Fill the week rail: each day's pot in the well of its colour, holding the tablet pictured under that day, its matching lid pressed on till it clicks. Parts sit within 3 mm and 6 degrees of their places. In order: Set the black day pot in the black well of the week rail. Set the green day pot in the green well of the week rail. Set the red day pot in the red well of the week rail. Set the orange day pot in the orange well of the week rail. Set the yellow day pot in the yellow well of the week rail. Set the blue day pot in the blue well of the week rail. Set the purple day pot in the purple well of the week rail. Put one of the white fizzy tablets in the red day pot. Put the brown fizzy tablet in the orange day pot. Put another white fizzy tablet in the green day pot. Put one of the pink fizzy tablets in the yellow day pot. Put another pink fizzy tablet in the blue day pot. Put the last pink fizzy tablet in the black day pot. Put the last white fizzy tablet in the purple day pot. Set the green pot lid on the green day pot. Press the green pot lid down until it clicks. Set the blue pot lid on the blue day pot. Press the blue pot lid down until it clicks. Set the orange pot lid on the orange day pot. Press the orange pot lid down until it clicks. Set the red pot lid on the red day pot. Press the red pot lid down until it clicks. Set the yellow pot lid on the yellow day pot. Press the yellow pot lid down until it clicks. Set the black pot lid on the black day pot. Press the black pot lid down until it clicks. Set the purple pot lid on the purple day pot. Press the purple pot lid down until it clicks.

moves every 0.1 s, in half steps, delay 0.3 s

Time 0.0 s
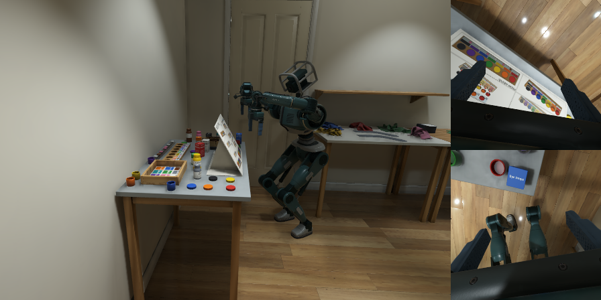C517 R537580729500600501461499592110e540538802 L544588619500600500538500407110e617545610

hold
R500496500 L500496500
R500488500e500488500 L500488500e500488500
R500476500e500476500 L500476500e500476500
R500466500e500464500 L500466500e500464500
R500458500e500458500 L500458500e500460500
R500446500e501452498 L500446500e499452502
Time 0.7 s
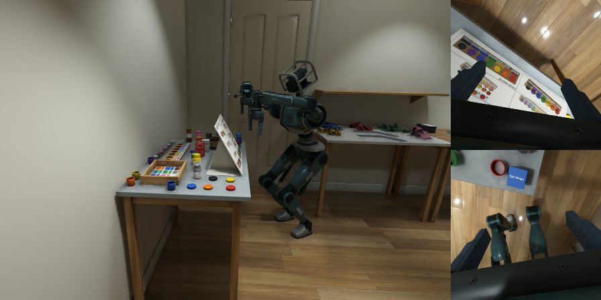C517 R537577729500600501461499592110e540536802 L544586619500600500538500407110e617542611

R500448500e501454498 L500448500e499454502
R500454500e500456500 L500454500e500456500
R500456500e500456500 L500458500e500456500
R500456500e500458500 L500458500e500456500
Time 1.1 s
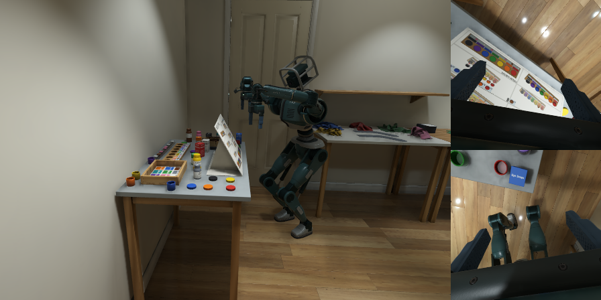C517 R537567729500600501461499592110e540526802 L544576619500600500538500407110e617533611

R500460500e500458500 L500458500e500458500
R500458500e500458500 L500456500e500458500
R500460500e500460500 L500460500e500460500
R500458500e500460500 L500460500e500460500
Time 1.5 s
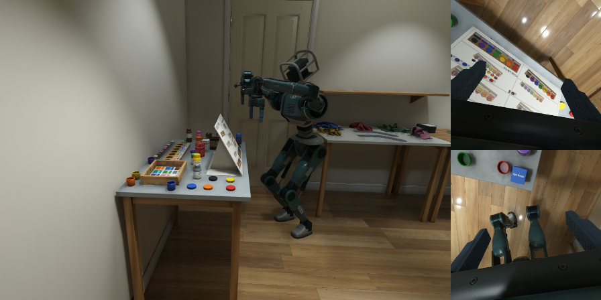C517 R537558729500600501461499592110e540517802 L544567619500600500538500407110e617524611

R500462500e500460500 L500462500e500460500
R500460500e500458500 L500460500e500460500
R500460500e500460500 L500460500e500460500
R500460500e500460500 L500460500e500460500
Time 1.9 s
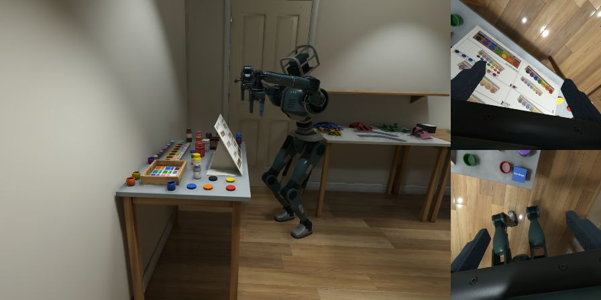C517 R537549729500600501461499592110e540509802 L544558619500600500538500407110e617515611

R500460500e500460500 L500460500e500460500
R500462500e500460500 L500462500e500460500
R500462500e500460500 L500462500e500460500
R500464500e500460500 L500462500e500460500
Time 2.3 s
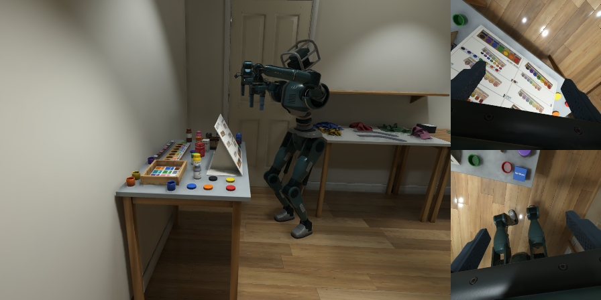C517 R537541729500600501461499592110e540500802 L544550619500600500538500407110e617507611

R500468500e497464501 L500468500e501464498
R500480500e497472501 L500480500e502472496
R500492500 L500492500
hold
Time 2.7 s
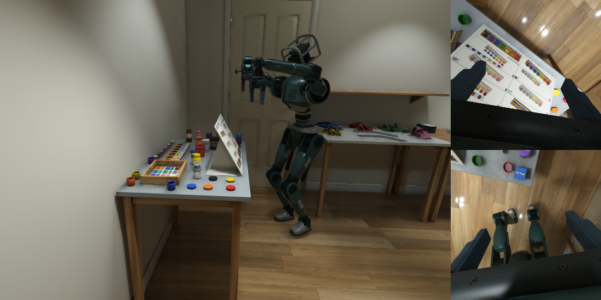C517 R537534729500600501461499592110e540492802 L544542619500600500538500407110e617499611

hold
hold
hold
hold
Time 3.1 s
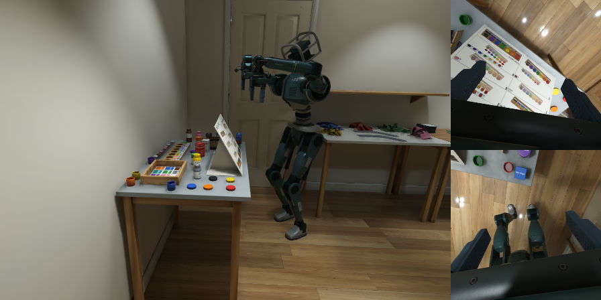C517 R537533729500600501462499592110e540491802 L544541619500600500538500407110e617497610

B502502500
B506506501
B512511501
B516516501
B520520501
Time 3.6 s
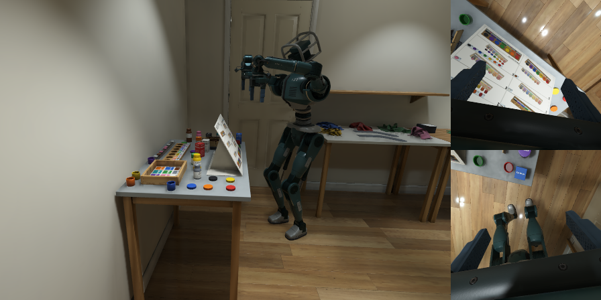C517 R536533728500600500461499592110e540491801 L543541618500600500538500407110e617497609

B524523502
B528526503
B530530503
B533533503
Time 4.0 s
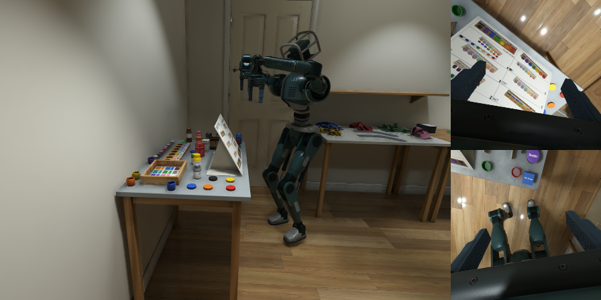C517 R532532717500600501461499592110e535491790 L539541607500600500538500408110e613497599

B536535503
B538537503
B539538503
B540540503
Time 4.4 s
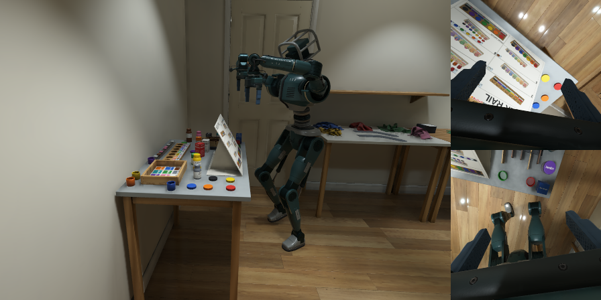C517 R525532699500600501460499592110e527491772 L533541589500600500539500408110e607497581

B541540503
B541540503
B540539503
B539538503
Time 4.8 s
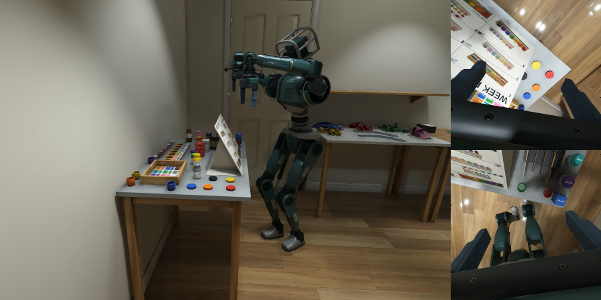C517 R516533676500600501459499591110e518491749 L525541566500600500540500408110e599497559

B538537503
B536535503
B533532503
B530529503
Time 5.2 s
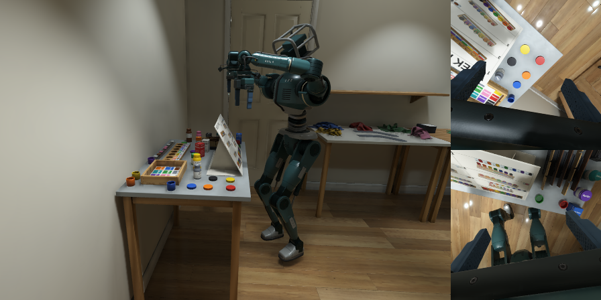C517 R507533654500600501459499591110e508491727 L518541544500600500541500409110e591497538

B527526502
B523523502
B519519502
B516516502
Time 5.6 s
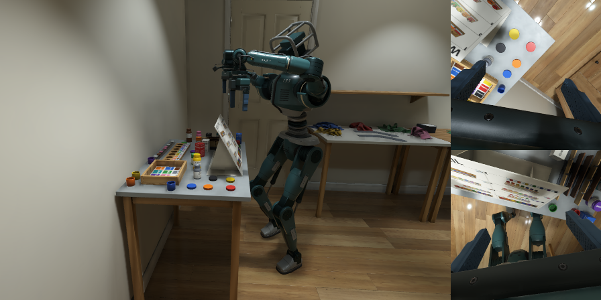C517 R501533636500600501458499591110e501491709 L512541526500600500542500409110e586497521

B511511501
B507506500
hold
B501501500
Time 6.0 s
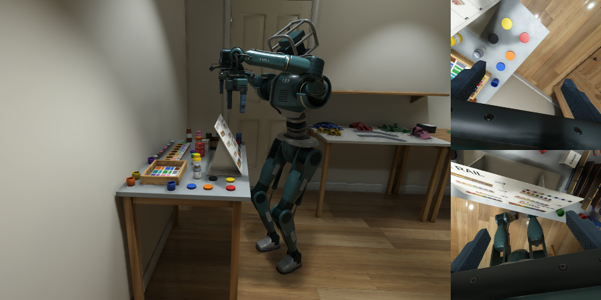C517 R497533626500600501457499590110e498491700 L509541517500600501542501409110e583497512

hold
B501502500
B503503500
B504503500
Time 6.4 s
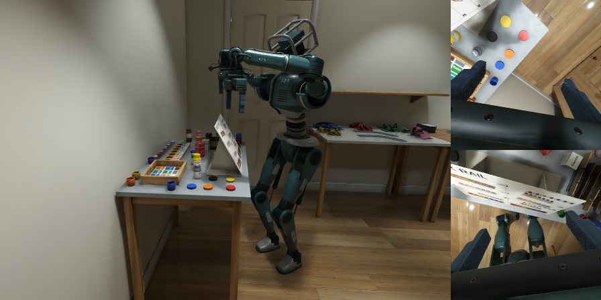C517 R497533626500600501457499591110e497491699 L509541516500600500542500409110e583497511

B504504501
B504504501
B505505500
B506505500
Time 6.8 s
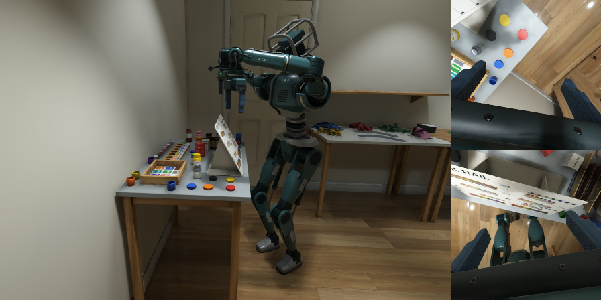C517 R496533624500600501457499590110e496491697 L508541514500600500542500409110e582497509

B506506501
B506507501
B507507500
B507507500
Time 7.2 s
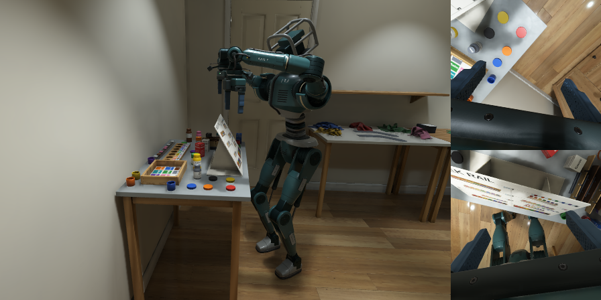C517 R495533621500600501457499590110e495491694 L507541511500600500542500409110e581497506

B508507501
B508507501
B508508501
B508508500
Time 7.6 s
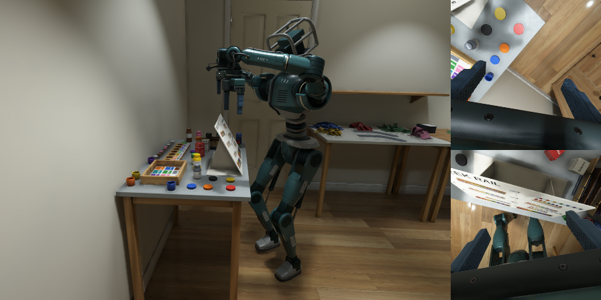C517 R494533617500600501457499590110e494491690 L506541507500600500542500409110e580497502

B508508500
B508508501
B508508501
B508507501
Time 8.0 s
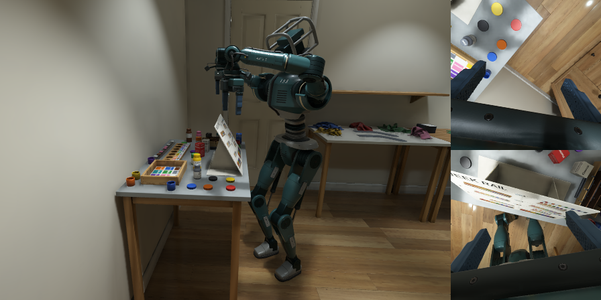C517 R492533612500600501457499590110e492491686 L504541503500600500542500409110e578497498

B507507500
B507507501
B507507501
B507507501
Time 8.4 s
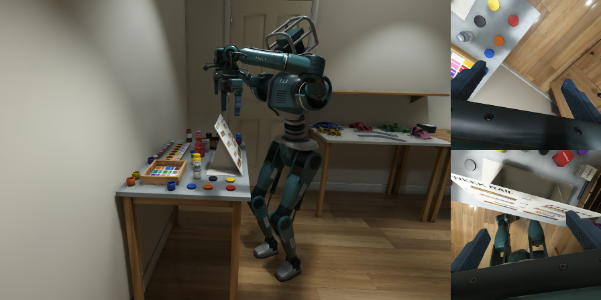C517 R490533607500600501457499590110e490491681 L503541498500600500543500410110e577497493

B506506500
B506505500
B505505500
B505505501
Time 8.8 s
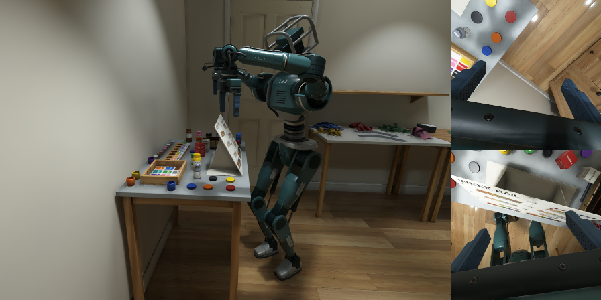C517 R489533603500600501457499590110e489491677 L502541494500600500543500410110e576497490

B504504501
B504503500
B503503500
hold
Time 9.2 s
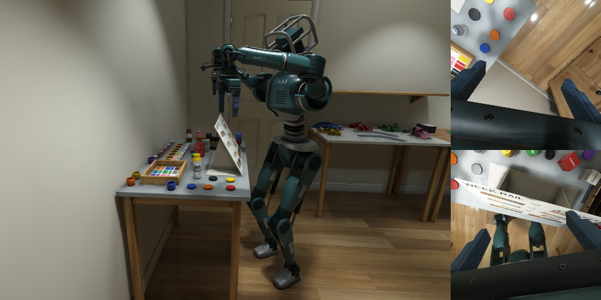C517 R488533601500600501456499590110e488491674 L501541491500600500543500410110e575497487

B501502500
hold
hold
hold
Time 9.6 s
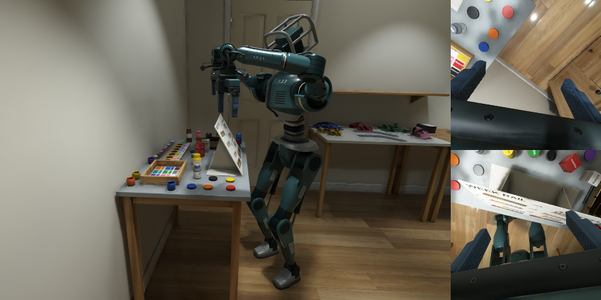C517 R488533599500600501456499590110e487491673 L501541490500600500543500410110e575497486

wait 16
E501503
E509521
E521551
E536584
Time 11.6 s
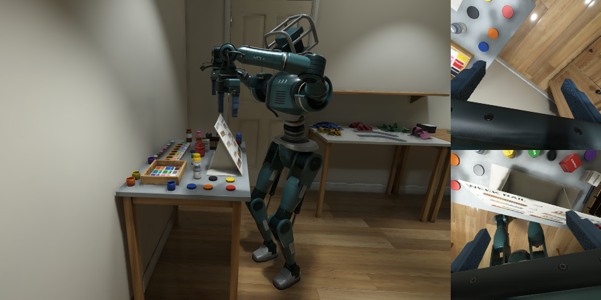C517 R488533599500600501457499590110e487491673 L501541490500600500543500410110e575497486

E545607
E547612
E540596
E527564
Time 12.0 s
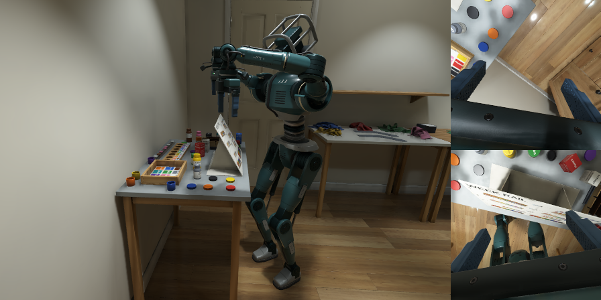C517 R488533599500600501457499590110e487491673 L501541490500600500543500410110e575497486

hold
hold
hold
hold
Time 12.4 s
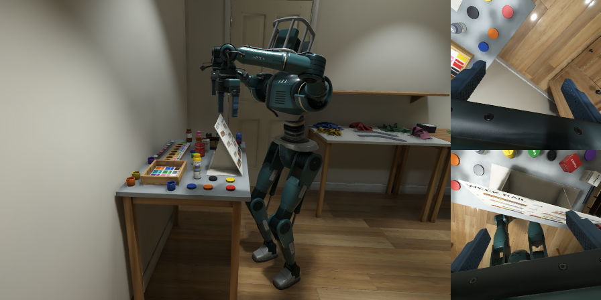C517 R488533599500600501457499590110e487491673 L501541490500600500543500410110e575497486

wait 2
E499499
E484491
E456476
E421457
E392442
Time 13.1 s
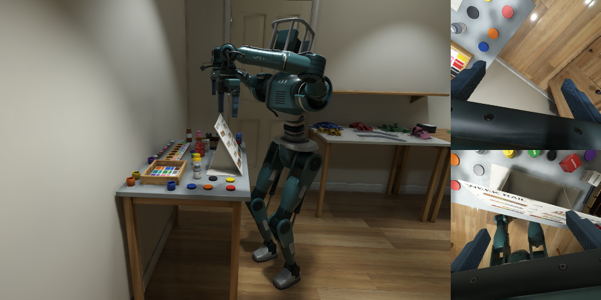C517 R488533599500600501457499590110e487491673 L501541490500600500543500410110e575497486

E377434
E382436
E404448
E439467
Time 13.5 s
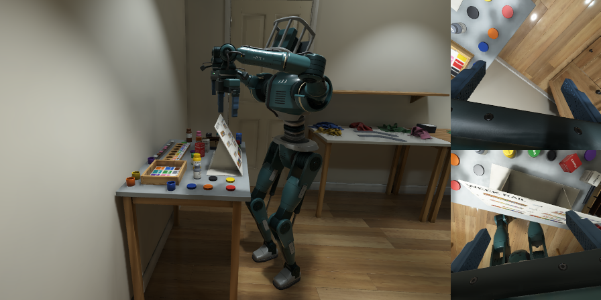C517 R488533599500600501457499590110e487491673 L501541490500600500543500410110e575497486

hold
hold
hold
hold
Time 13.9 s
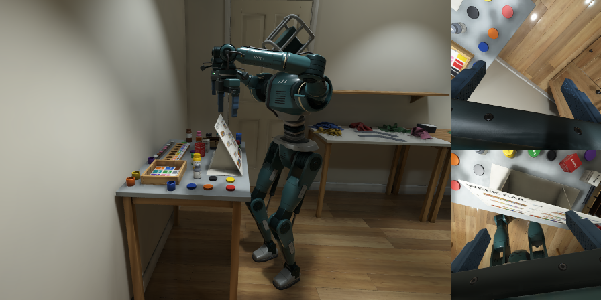C517 R488533599500600501457499590110e487491673 L501541490500600500543500410110e575497486

hold
hold
L500500500500544500500
L500500500500588500500
L500500500500606500500e498506498
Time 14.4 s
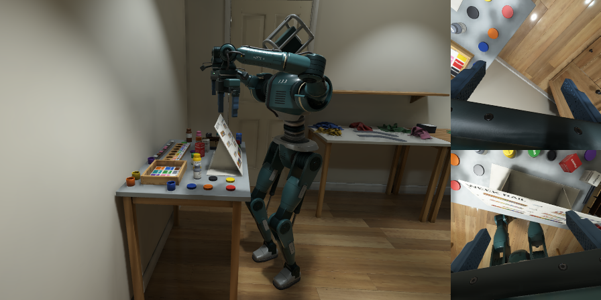C517 R488533599500600501457499590110e487491673 L501541490500600500543500410110e575497486

L500500500500608500500
L500500500500608500500
L500502500500610500500e496504500
L500500500500610500500
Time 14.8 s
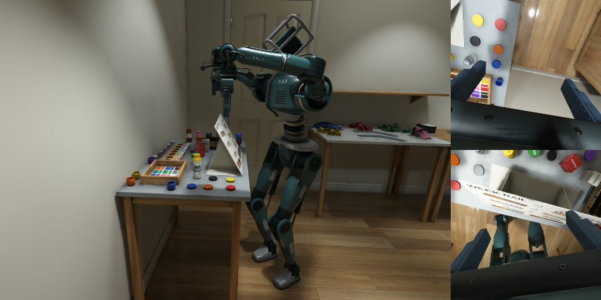C517 R488532599500600501456499590110e487490673 L501541490500600500476500403110e574499485

L500498500500608500500
L500500500500608500500
L500500500500610500500e498504500
L500500500498610500500
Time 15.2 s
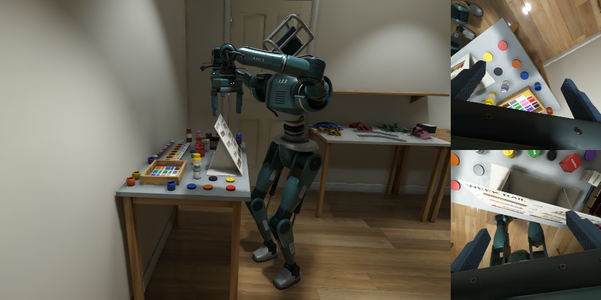C517 R488533599500600501457499590110e487491673 L501541490500600501414500448110e574501485

L500498500498602500500
L500500500500566500500
L500502500500526500500
hold
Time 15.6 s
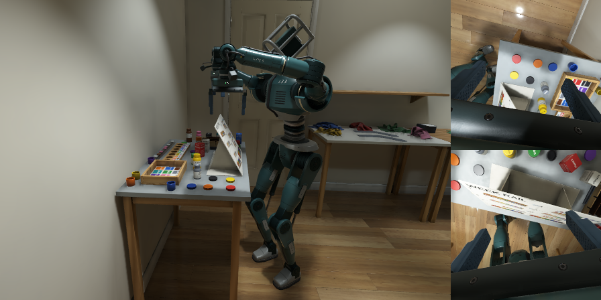C517 R488533599500600501457499590110e487491673 L501541490500600500403500523110e574502485

hold
R488514501500512502460
R476530502500524502460
R468542506500534502460
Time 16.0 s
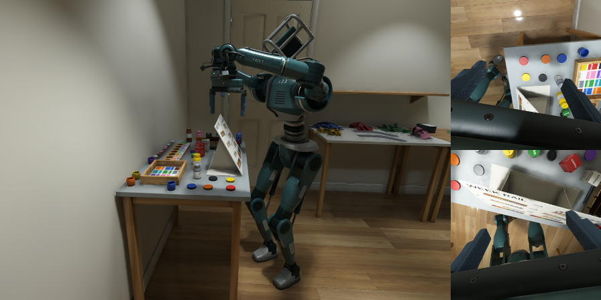C517 R488533599500600501457499590110e487491673 L501541490500600500406500534110e574502484

R466544506500538504460
R466546506500540506464
R466544506500540506500
R466542506500538504500
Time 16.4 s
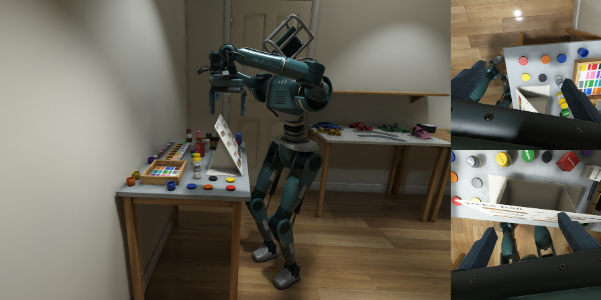C517 R482540600498600501477499597080e486494674 L501541490500600500406500534110e574502484

R466542506500540504500e498508504
R468542504498540506500
R470538504500540506500
R472536504500540504500
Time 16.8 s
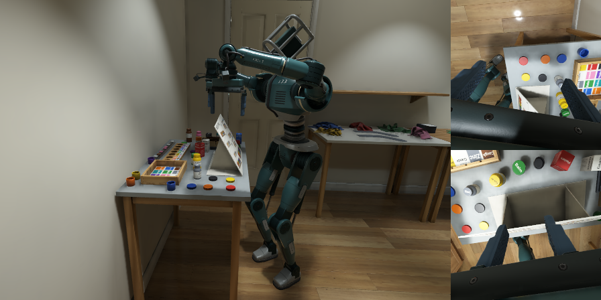C517 R475549602495600502505498600053e485497675 L501541490500600500406500534110e574502484

R470536504500540504500
R459548507500538504500
R451560511502536504500
R453568517502538504500
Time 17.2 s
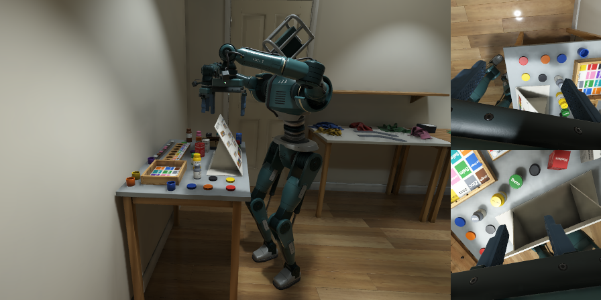C517 R469557602492600504534499594053e484499675 L501541490500600500406500534110e574502484

R465566522502538504500
R476566529502538504500e496518504
R482568533504540504500
R483572539504540504500
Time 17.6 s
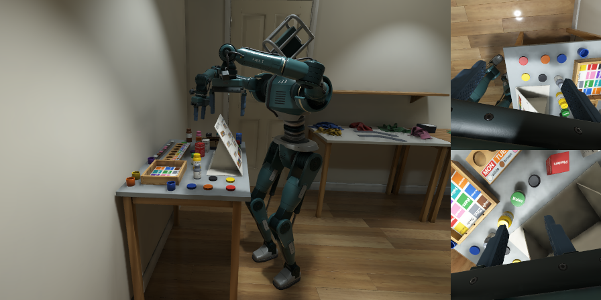C517 R460570606491599507558500581053e483504674 L501541490500600500406500534110e574502484

R485576541504538502500
R488570537502538502500
R490564531502536502500
R492560524502524502500
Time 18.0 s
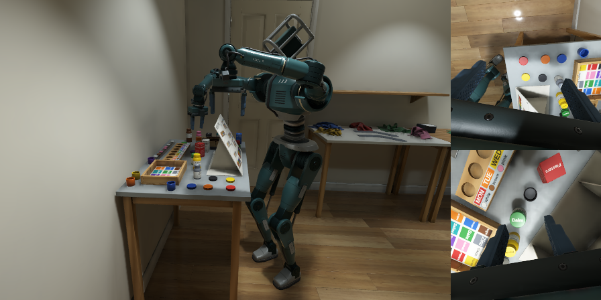C517 R456586614491599513579499561053e482510676 L501541490500600500406500534110e574502484

R495558518
R497538508
hold
hold
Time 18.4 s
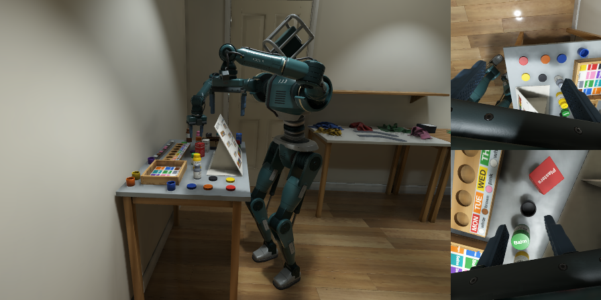C517 R454599619492598515589500546053e481516676 L501541490500600500406500534110e574502484

hold
hold
R498510500500508500500
R500522500500520500500
R500532500500528500500
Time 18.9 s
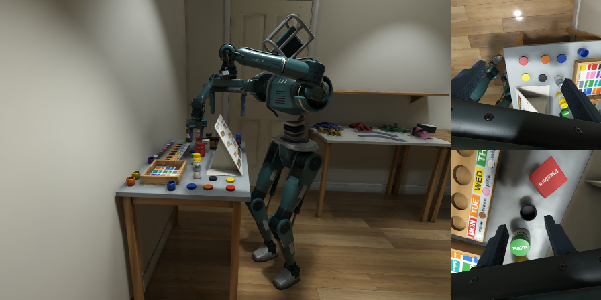C517 R454600619492599515588500547053e481516676 L501541490500600500406500534110e574502484

R500536500500530500500
R500536500500532500500
R500538500500534500500
R500538500500534500500e495516484
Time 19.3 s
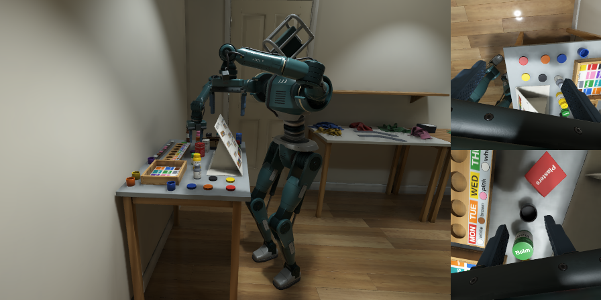C517 R454605619494598516594500533053e480520674 L501541490500600500406500534110e574502484

R500536500500532500500
R500530500500528500500
R500524500500522500500
R500514498500512500500
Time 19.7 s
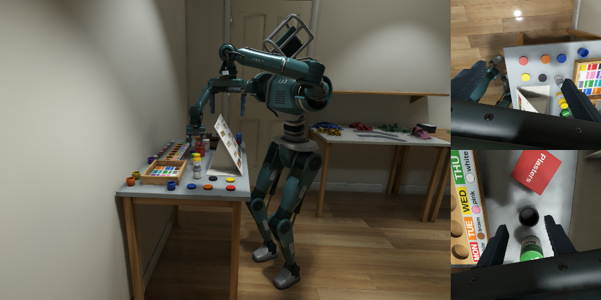C517 R454613619498598517600500510053e480523671 L501541490500600500406500534110e574502484

hold
R500500500
hold
R500504500
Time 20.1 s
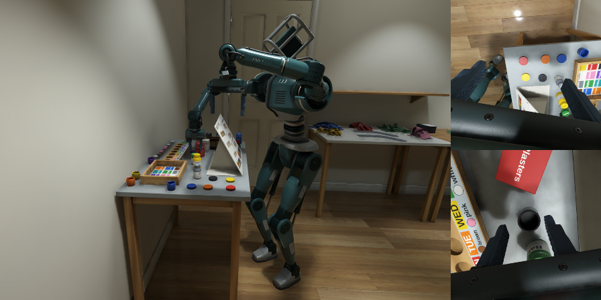C517 R454617619501598518600500497053e479526669 L501541490500600500406500534110e574502484

R502520500
R506536500
R504542500
R502540500
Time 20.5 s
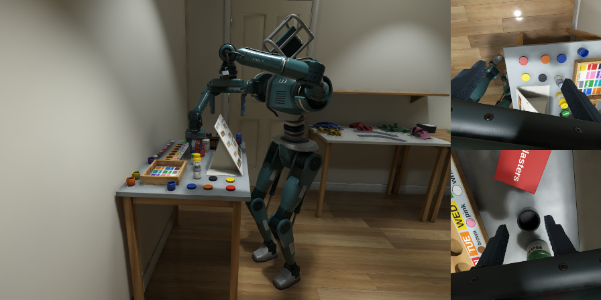C517 R454619619501598517600500497053e479526669 L501541490500600500406500534110e574502484

R500530500
R500520500500500502482
R500510500
R500506500
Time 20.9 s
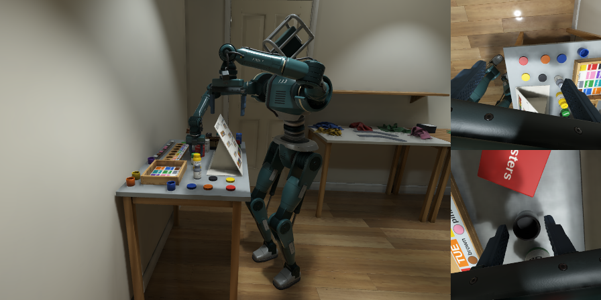C517 R455627619501598518600500497053e479531667 L501541490500600500406500534110e574502484

hold
hold
R500470500
R500434500
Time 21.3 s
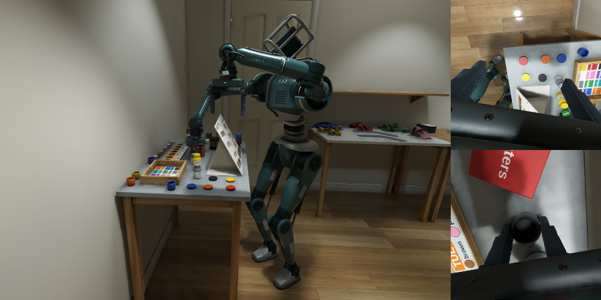C517 R455628619500598518600501497038e479531667 L501541490500600500406500534110e574502484

R498404502
R497398508500500498500e504444528 Le502500500
R484404527500494498500
R471418552500488498500
